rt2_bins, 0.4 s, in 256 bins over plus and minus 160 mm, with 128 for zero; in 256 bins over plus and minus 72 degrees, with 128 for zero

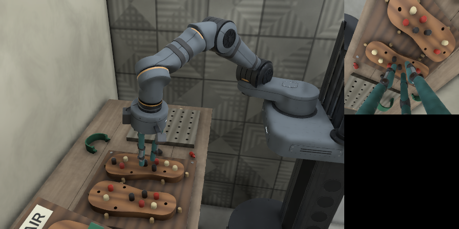R 537 291 75, 14 -8 -99, 23 97 -5, 30. Camera 340 926 648, 15 -83 -54, -98 -17 0

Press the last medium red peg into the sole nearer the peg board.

0 78 72 124 133 135 119 195
